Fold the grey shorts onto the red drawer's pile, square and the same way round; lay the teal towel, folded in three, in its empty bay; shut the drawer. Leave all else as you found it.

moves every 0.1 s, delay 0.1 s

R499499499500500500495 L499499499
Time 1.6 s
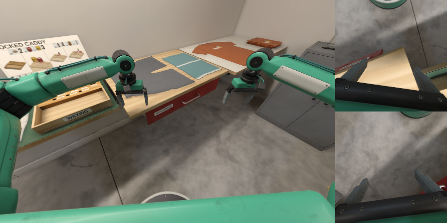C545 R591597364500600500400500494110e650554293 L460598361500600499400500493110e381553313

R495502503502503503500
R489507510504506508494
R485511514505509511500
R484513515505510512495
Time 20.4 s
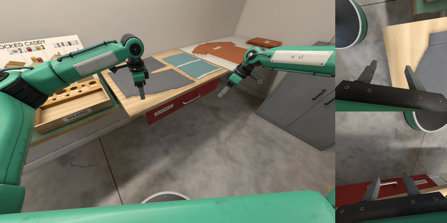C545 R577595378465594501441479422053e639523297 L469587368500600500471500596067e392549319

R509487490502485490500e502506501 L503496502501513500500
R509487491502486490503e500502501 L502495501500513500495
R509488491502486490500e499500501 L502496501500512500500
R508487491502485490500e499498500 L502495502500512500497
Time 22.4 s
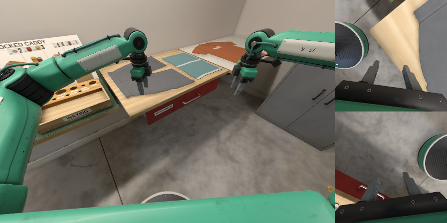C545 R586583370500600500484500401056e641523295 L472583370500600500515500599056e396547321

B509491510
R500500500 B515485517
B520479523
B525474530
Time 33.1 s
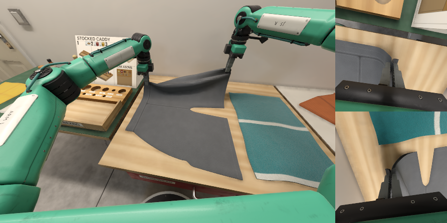C545 R581567394500600500483500401005e622516310 L471592399500600500516500599006e412550328

R494475470 L498488490
R495478471 L498489490
R495482473 L498490490
R495486476 L498492491
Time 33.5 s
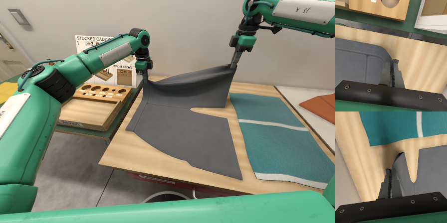C545 R579557382500600500483500401005e627512303 L471587395500600500516500599006e410548327

R497491485 L498495495
hold
R499499499
hold
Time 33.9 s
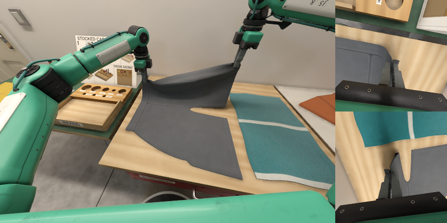C545 R578553376500600500484500401005e629510300 L470585394500600500516500599006e408547326

hold
L499499498
hold
hold
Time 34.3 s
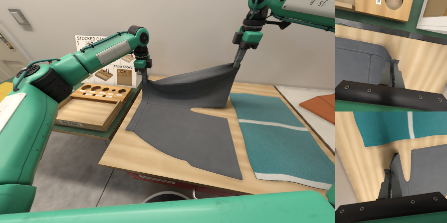C545 R577554376500600499484499401005e629510300 L471585393500600500516500599006e408547326

hold
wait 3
B499500500
B491502500
B477505500
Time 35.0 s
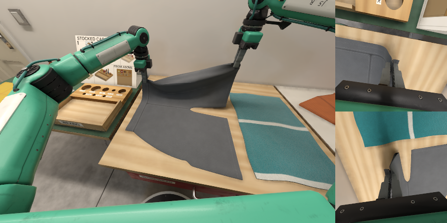C545 R578554376500600499484499401005e629510300 L470585393500600500516500599006e408547326

B462509500
B450512500
B444513500
B444513501
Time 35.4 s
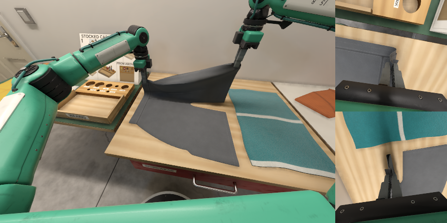C545 R577553375500600499484499401005e629510299 L470584393500600500516500599006e408547325

B449511501
B457509500
R500500501 B470507500
B485504500
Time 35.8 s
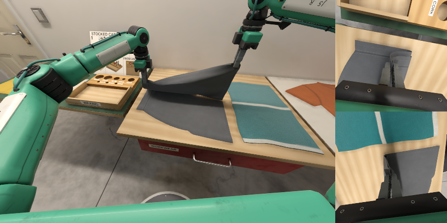C545 R578553376500600499484500401005e629511301 L471585394500600500516500599006e409547327

hold
hold
hold
hold
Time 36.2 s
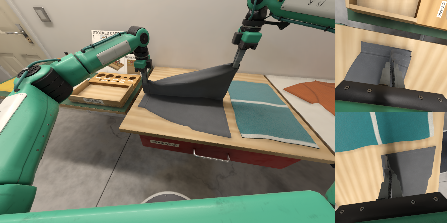C545 R578554377500600499484499401005e629511300 L470585394500600499516501599006e409547326

hold
hold
hold
hold
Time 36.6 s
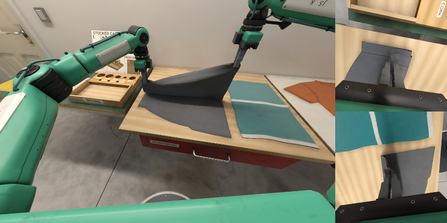C545 R578554376500600499484499401005e629510300 L470585393500600500516500599006e408547326

hold
hold
hold
hold
R499499499
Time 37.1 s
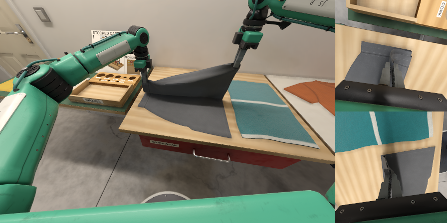C545 R578554376500600499484499401005e629510300 L471585393500600500516500599006e408547326

hold
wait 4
R498501492 L499501497
R497505485 L498503495
R496508479 L498504493
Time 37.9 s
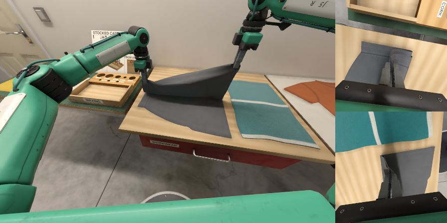C545 R577555374500600499484499401005e630511299 L470585393500600500516500599006e408547326

R495511476 L498505492
R495514473 L498507491
R494517472 L497508491
R494520471 L497509491
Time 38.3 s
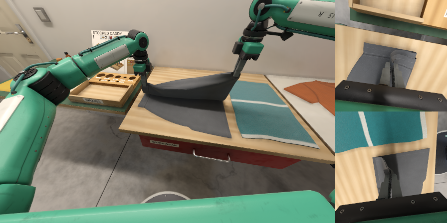C545 R575560365500600500484500401005e635513295 L470588390500600500516500599006e405549325

R494523470 L497510491
R494526470 L497512492
R494529472e510509492 L497512492
R495531473 L497512493
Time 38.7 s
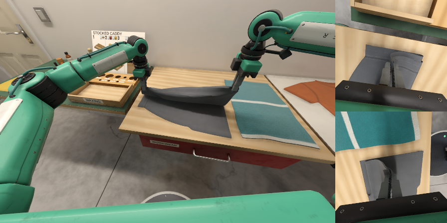C545 R573571353500600500483500401005e641517291 L469593387500600500516500599006e402552324

R495531475 L498512493
R495532477 L498512494
R495533479 L498512495
R496533482 L497512496
